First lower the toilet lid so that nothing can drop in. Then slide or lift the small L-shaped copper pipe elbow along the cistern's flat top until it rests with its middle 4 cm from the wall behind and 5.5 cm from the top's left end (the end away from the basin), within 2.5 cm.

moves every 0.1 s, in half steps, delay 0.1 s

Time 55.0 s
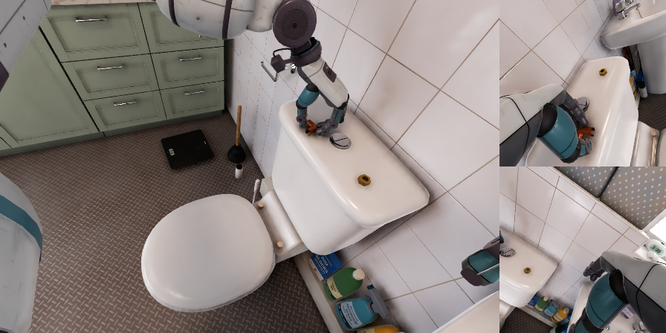C551 R568541269500600501593500537119t521486652i530630654m506630655e591498155 L552596367499600507405497530025t521466653i530420654m506421654e418523377

L503488506500504500500
L508476512501508499500
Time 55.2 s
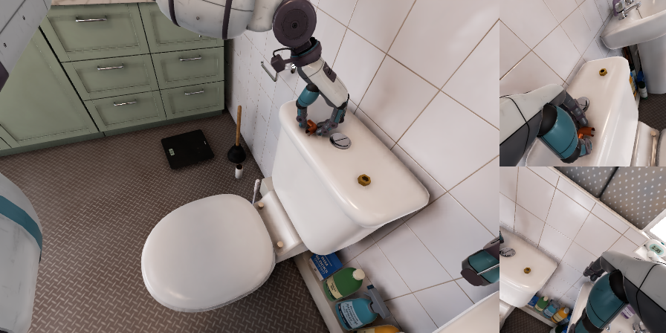C551 R568541269500600501593500537119t521486652i530630654m506630655e591498155 L552596367499600507405497530025t521466653i530420654m506421654e418523377

L514472523503518500500
L520474534504528498500
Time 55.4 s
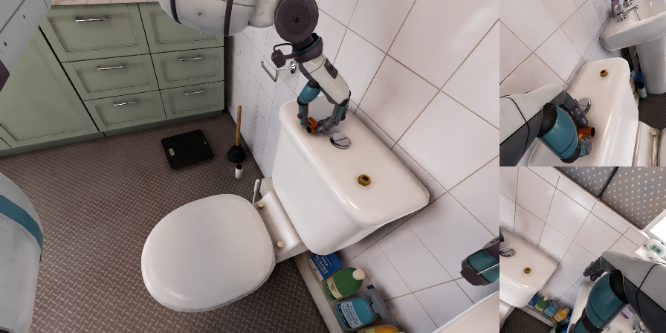C551 R568542269500600500593500537119t521486652i530630654m506630655e591498155 L553594368500600508406497533025t521466653i530420655m506421654e418522377

L528478544503534497500i499507498
L531486549503536497500t501489498i499508498m500504499
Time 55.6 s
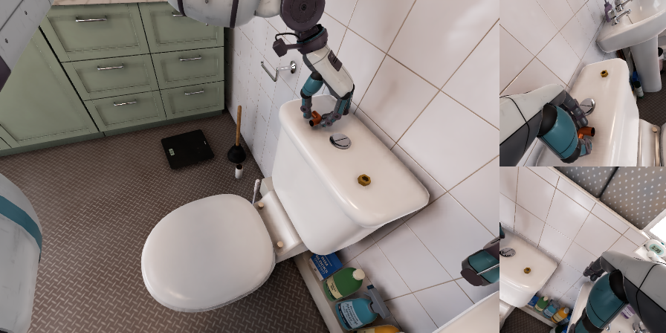C551 R568541269500600501593500537119t521486652i530630654m506630655e591498155 L555591371501600509410497542025t521466653i530420655m506421654e421520377

L534492552504538496500t501488498i499509498
L532498554506538497500t501487497
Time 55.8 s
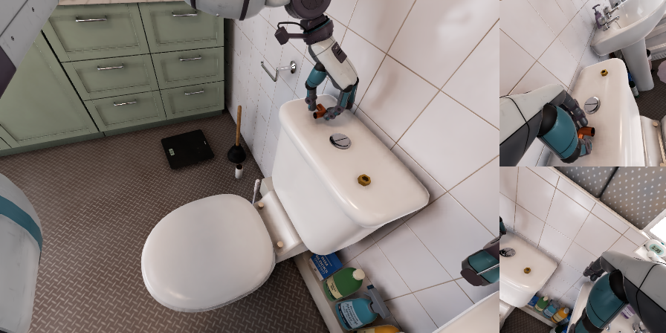C551 R568541269500600500593500537119t521486652i530630654m506630655e591498155 L559589377504599510416498554025t521466653i530420655m505421654e426518378

L532502554504536498500
L531504552504536498500i500509497
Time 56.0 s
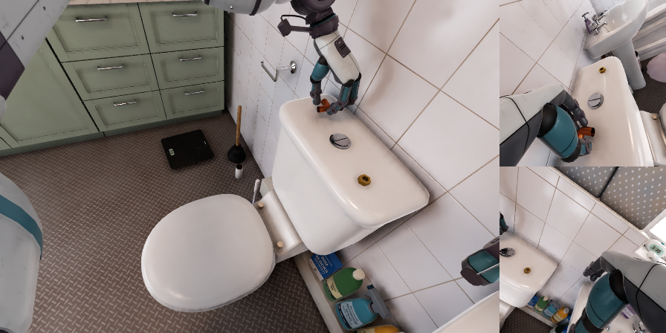C551 R568541269500600500593500537119t521486652i530630654m506630655e591498155 L562589382507599511425498566024t521465653i530420655m505421654e433516378

L529510548506536497500
L528514544506532497500
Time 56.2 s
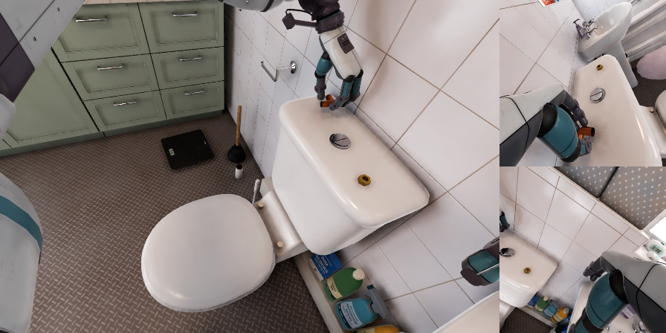C551 R568541269500600500593500537119t521486652i530630654m506630655e591498155 L566589388509599511434498575024t521465653i530420655m505421654e441516378

L525520538504522498500
L521522533503512500500
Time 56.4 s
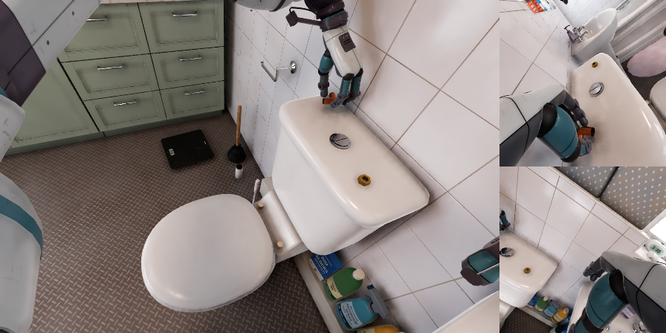C551 R568541269500600500593500537119t521486652i530630654m506630655e591498155 L569591393512599511444497583024t521465653i530420654m505421654e448516378

L515524522
L511520512t501490497i499508498
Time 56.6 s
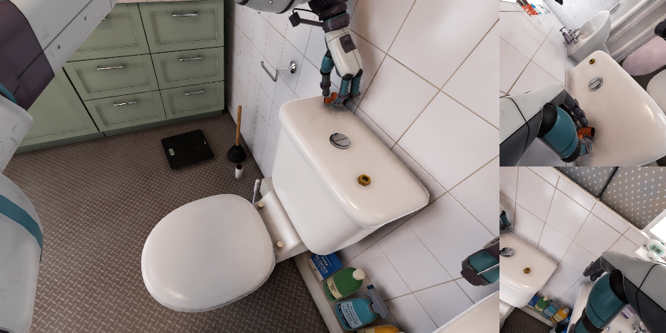C551 R568542269500600500593500537119t521486652i530630654m506630655e591498155 L572594397512599511449497586024t521465653i530420654m505421654e455518377

L503512506t500492498i499506498m501503499
L500502500501500499500
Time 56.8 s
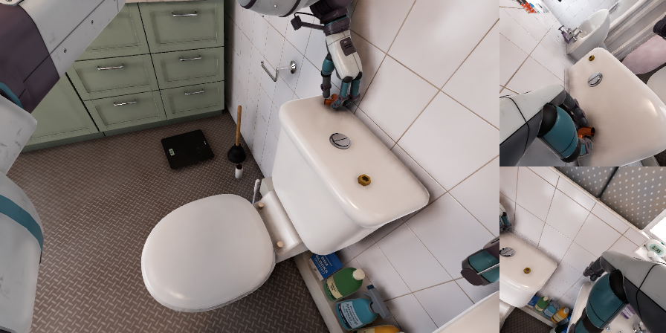C551 R568542269500600500593500537119t521486652i530630654m506630655e591498155 L572596398512599511449497586024t521465653i530420654m505421654e455518377

hold
hold
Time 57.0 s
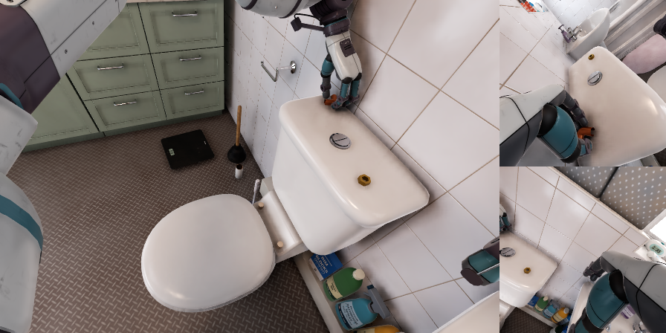C551 R568541269500600501593500537119t521486652i530630654m506630655e591498155 L572596398513599511449497586025t521466653i530420654m506421654e455518377

hold
hold
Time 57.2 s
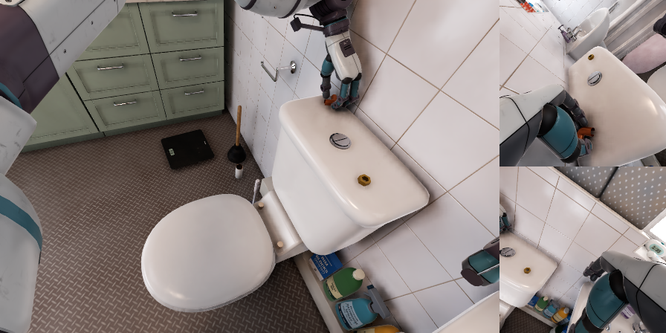C551 R568541269500600501593500537119t521486652i530630654m506630655e591498155 L572596398513599511449497586025t521466653i530420654m506421654e455518377

Lt501496499i500503499m500501499
L497500500t499500500i500500501m500501500
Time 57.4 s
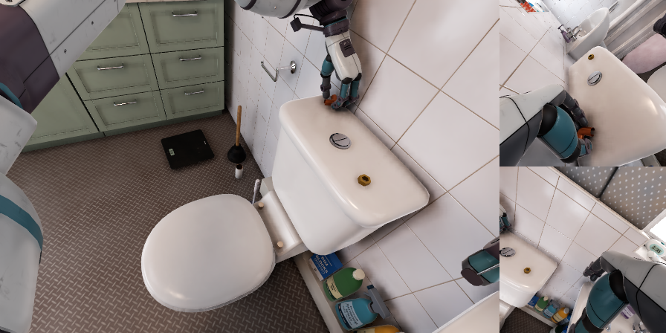C551 R568541269500600501593500537119t521486652i530630654m506630655e591498155 L572596398513599511449497586025t521466653i530420654m506421654e455518377

Lt500501500i500499500m500499500
hold
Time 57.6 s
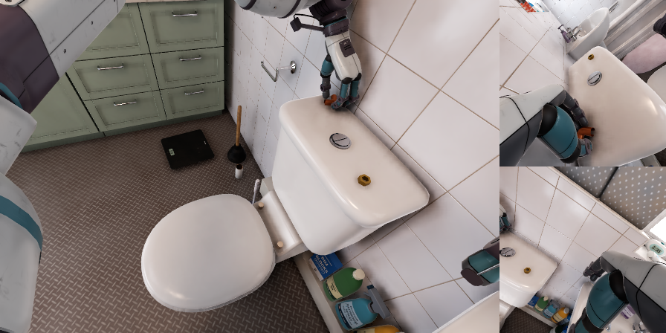C551 R568541269500600501593500537119t521486652i530630654m506630655e591498155 L572596398513599511449497586026t521467653i530419654m506421654e455518377

Lt500501500i500499500m500499500
L500498500t500501500i500499500m500498500
